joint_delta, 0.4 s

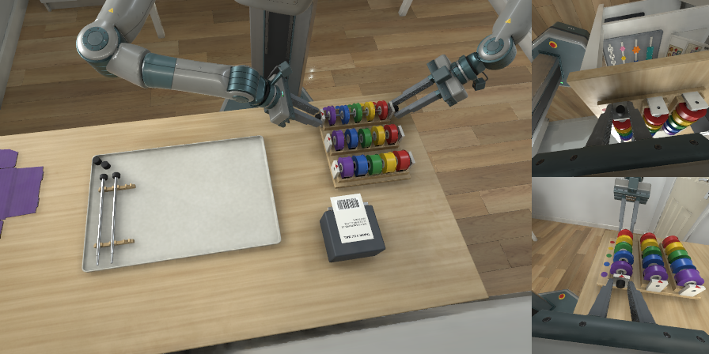R joints 74 11 -94 109 -87 40 -26, 379 230 45, -33 71 -63, 91 42 0, 32. L joints 48 117 -89 127 -38 37 83, 275 455 44, 28 -61 -75, 91 42 0, 32. Torso joints 652. Base. Camera 948 240 786, -42 -11 -90, -29 96 2

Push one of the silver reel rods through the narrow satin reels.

R518515517516523514501501 L506527524499515538498500
